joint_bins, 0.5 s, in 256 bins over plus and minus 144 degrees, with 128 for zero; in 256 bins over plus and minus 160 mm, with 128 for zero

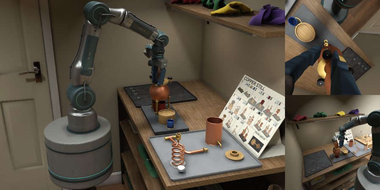R joints -12 10 111 11 62 -18, 459 135 228, -7 16 -98, -42 89 17, 34. Torso joints 152. Base. Camera -52 -1567 825, 23 90 -36, 97 -26 -2

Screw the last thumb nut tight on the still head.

128 128 127 127 129 122 47 128 128 128 128
